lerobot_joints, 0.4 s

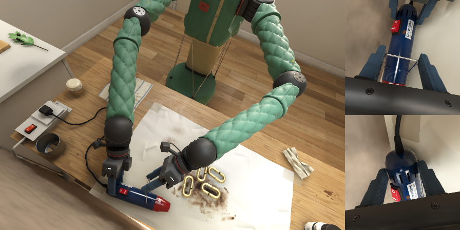R joints 91 0 -103 31 94 -42 111, 1198 77 40, 62 26 -74, -73 -14 -66, 49. L joints 86 32 -86 63 97 -35 -70, 1142 173 79, 64 -51 -57, -72 -15 -68, 53. Torso joints 451. Camera 1215 219 669, -50 -14 -85, -45 88 12
{"right_j1.pos": 91.0, "right_j2.pos": -0.5, "right_j3.pos": -103.4, "right_j4.pos": 30.9, "right_j5.pos": 94.0, "right_j6.pos": -41.7, "right_j7.pos": 110.5, "right_grip.pos": 45, "left_j1.pos": 85.5, "left_j2.pos": 32.0, "left_j3.pos": -86.0, "left_j4.pos": 62.5, "left_j5.pos": 96.9, "left_j6.pos": -34.8, "left_j7.pos": -69.8, "left_grip.pos": 48, "t1.pos": 451.4}

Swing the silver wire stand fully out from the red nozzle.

{"right_j1.pos": 91.0, "right_j2.pos": -0.4, "right_j3.pos": -103.4, "right_j4.pos": 31.1, "right_j5.pos": 94.0, "right_j6.pos": -41.5, "right_j7.pos": 110.2, "right_grip.pos": 36, "left_j1.pos": 84.4, "left_j2.pos": 30.0, "left_j3.pos": -84.2, "left_j4.pos": 60.0, "left_j5.pos": 98.7, "left_j6.pos": -35.2, "left_j7.pos": -73.3, "left_grip.pos": 42, "t1.pos": 451.2}
